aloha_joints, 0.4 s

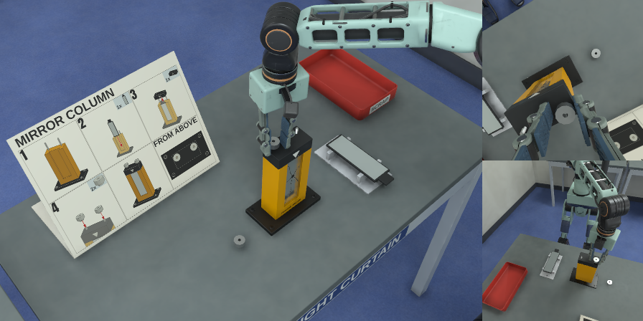R joints 4 55 46 58 -37 79 -130, 639 181 242, 0 -1 -100, 27 96 -1, 33. Torso joints 359. Base. Camera 85 799 1128, 48 -45 -75, -69 -73 0
[0.071, 0.965, 0.804, 1.018, -0.652, 1.386, -2.263, 0.24, 0.359, 0.000, 0.000, 0.000]

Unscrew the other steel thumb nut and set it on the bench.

[0.003, 0.916, 0.630, 1.024, -0.511, 1.337, -1.433, 0.24, 0.359, 0.000, 0.000, 0.000]
